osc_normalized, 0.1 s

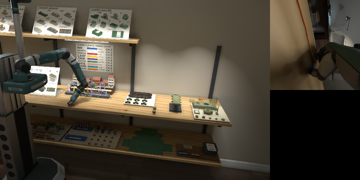R 261 287 -1, -62 -1 -78, 3 -100 -1, 3, tips 18 34 105, 19 59 106, 7 43 71. Base. Camera 1104 -1371 822, -13 93 -35, 99 15 4

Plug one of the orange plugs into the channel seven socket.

[0.000, 0.002, 0.004, 0.000, 0.056, 0.039, 1.00, -0.006, 0.008, 0.004, -0.005, -0.007, 0.006, 0.000, 0.000, 0.000, 0.000, 0.000, 0.000]
